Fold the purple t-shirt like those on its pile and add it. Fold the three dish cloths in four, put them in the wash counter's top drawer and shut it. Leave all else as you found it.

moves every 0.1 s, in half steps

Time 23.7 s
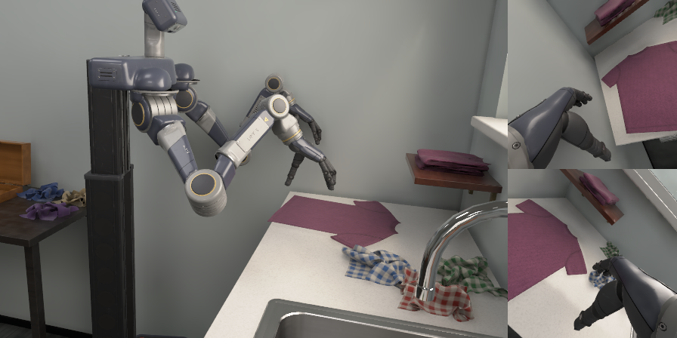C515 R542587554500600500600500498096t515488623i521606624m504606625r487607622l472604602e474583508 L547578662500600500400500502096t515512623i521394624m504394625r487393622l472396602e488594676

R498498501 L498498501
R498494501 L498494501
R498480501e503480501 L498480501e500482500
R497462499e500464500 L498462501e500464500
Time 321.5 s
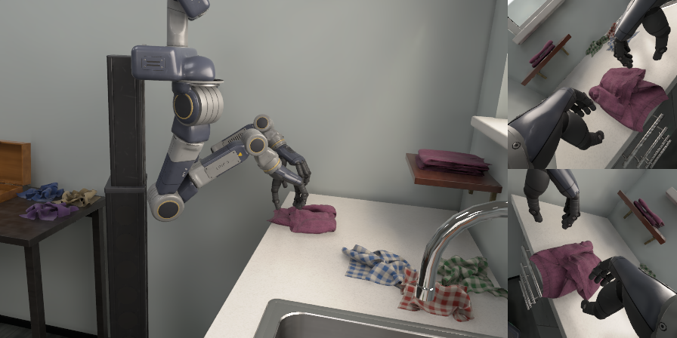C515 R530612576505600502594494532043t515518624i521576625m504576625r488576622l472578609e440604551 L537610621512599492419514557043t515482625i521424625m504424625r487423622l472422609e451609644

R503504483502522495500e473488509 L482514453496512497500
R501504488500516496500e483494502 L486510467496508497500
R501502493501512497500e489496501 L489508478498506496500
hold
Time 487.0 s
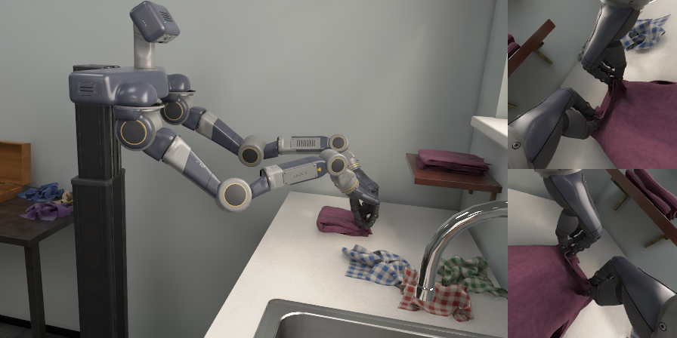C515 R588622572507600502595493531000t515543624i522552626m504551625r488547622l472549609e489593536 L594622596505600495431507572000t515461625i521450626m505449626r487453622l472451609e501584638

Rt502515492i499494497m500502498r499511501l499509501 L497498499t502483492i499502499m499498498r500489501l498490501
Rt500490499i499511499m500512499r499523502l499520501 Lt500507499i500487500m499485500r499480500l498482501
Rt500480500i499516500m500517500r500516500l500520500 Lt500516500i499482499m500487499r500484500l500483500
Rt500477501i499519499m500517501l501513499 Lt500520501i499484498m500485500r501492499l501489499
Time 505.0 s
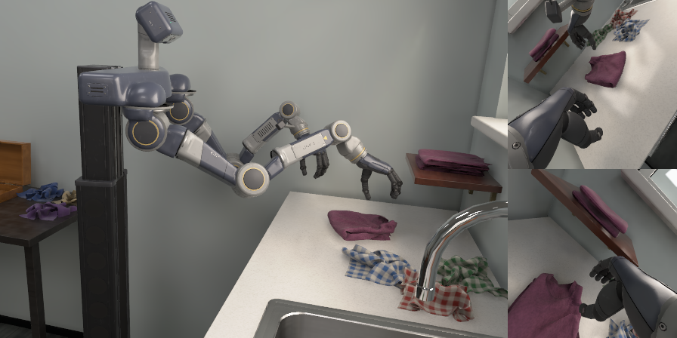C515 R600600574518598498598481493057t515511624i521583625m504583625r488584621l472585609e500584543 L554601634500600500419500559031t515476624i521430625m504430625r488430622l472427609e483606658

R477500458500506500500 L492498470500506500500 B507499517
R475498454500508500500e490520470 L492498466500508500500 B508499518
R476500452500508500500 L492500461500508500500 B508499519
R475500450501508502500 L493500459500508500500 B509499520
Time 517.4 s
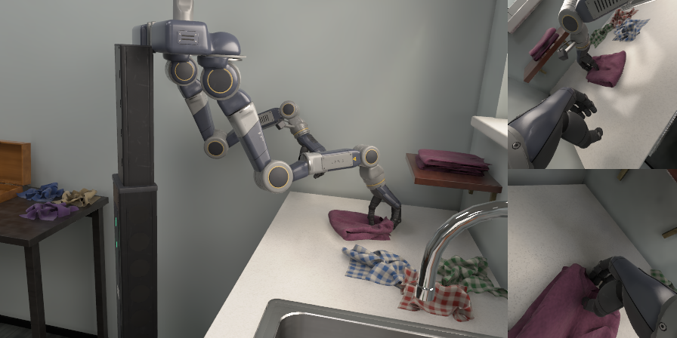C515 R605627584482598499598518505036t515524625i521579625m504570625r488566622l473555609e516583553 L554601634499600500419499559031t515476624i521430625m504430625r488430622l472427609e468585664

R484510499499500512500t500505500i500495501m500496501r500495500l500495500
R486510498499500512500t500505500m500496501r500495500l500495500
R487510500498500514500t500505500i500496500m500495500r500495500
R487510500497500517500t500505500i500494500m500494500r500495500
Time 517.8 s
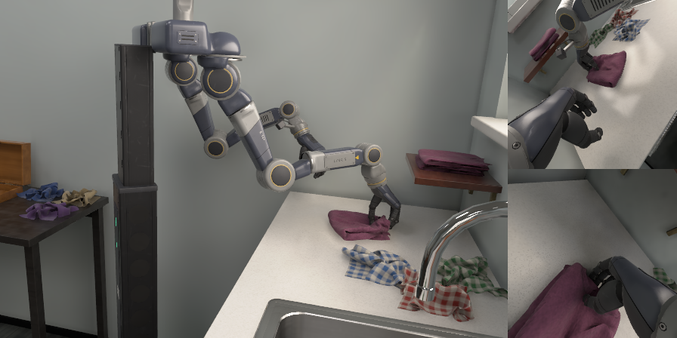C515 R603627584476597499597524505026t515529625i521576626m504565626r488559622l472550609e518582553 L554601634499600500419499559031t515476624i521430625m504430625r488430622l472427609e468585664

R485510501498500519500t500505500m500494500r500495500
R487510500498498519500t500506500i500496501m500494500r500494500
R487508500497498517500t500506499i500496500m500494499r500494500
R486508498499500516500t500506499i500496500m500494499r500494499
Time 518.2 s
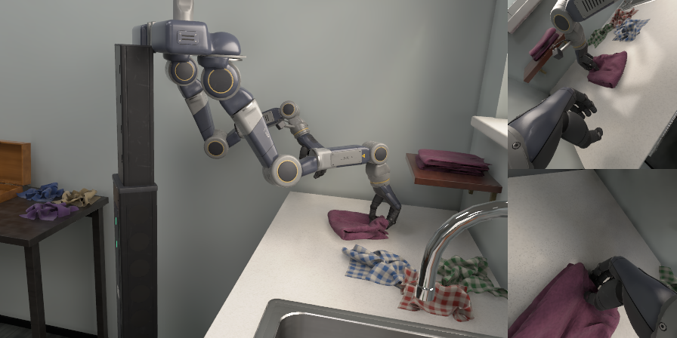C515 R602627584466594498594534505012t515535625i521568625m504557626r488553622l472549609e522579554 L554601634499600500419499559031t515476624i521430625m504430625r488430622l472427609e468585664

Rt500506500i500495500m500494500r500494499
Rm500495500
Rt500506500i500497501m500494500
Rt500508499i500497500m500493499
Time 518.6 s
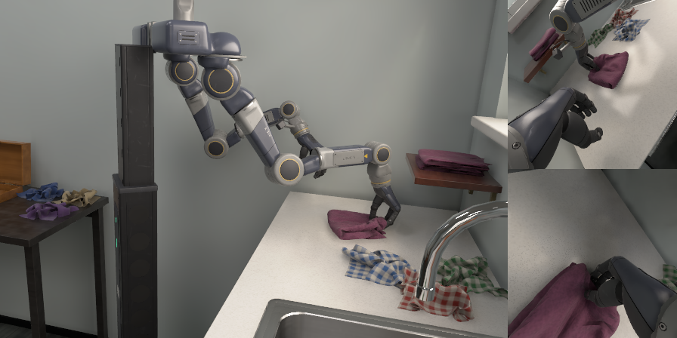C515 R601627583462593498592538505005t515538626i521562625m504553627r488548621l472549609e523578554 L554601634499600500419499559031t515476624i521430625m504430625r488430622l472427609e468585664

Ri500496500
R494504501t500504498i500495500m501496498
hold
Ri500495500
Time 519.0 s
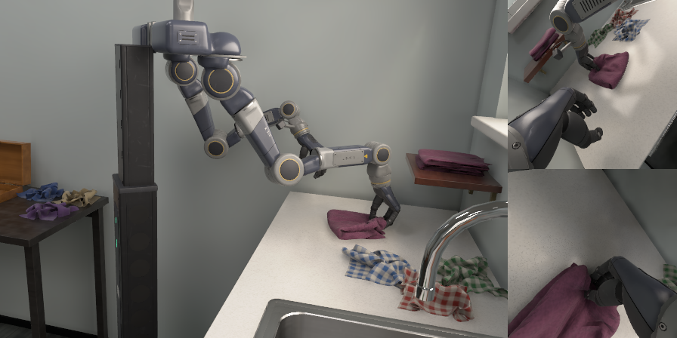C515 R601627583462592498592538505003t516537626i521558626m504551627r488547621l472549609e523578554 L554601634499600500419499559031t515476624i521430625m504430625r488430622l472427609e468585664

Ri500494500
Rt499505499i500494500
Rt499505499i500493499
Ri500492498
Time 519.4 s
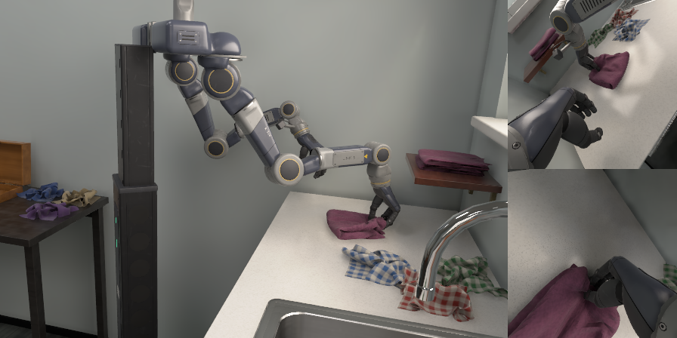C515 R601628583462592498592538505002t516535626i521553626m504551626r488547621l472549609e523578554 L554601634499600500419499559031t515476624i521430625m504430625r488430622l472427609e468585664

Rt500513496i499494498m500496498
Rt502529489i498487495m500491496
Rt504542479i497479490m501488493
Rt506546475i498476488m501486492
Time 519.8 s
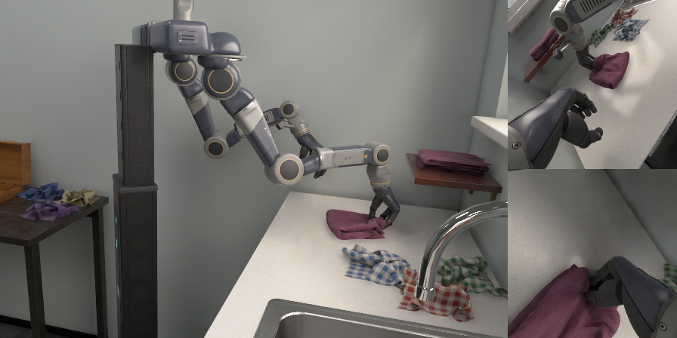C515 R601628583462592498592539505000t516536626i522552626m505551626r488547621l472549609e523578555 L554601634499600500419499559031t515476624i521430625m504430625r488430622l472427609e468585664

Rm501486492
hold
hold
hold
R497496499499500498500
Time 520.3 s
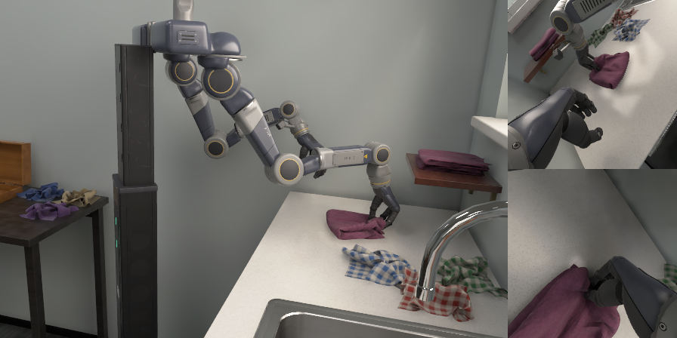C515 R600628584461592498592539505000t515537626i521553626m504551626r488547621l472549609e523578555 L554601634499600500419499559031t515476624i521430625m504430625r488430622l472427609e468585664

R497492499500500496500
R497486499499500494500
R496478500500500491500
R496476500501500488500
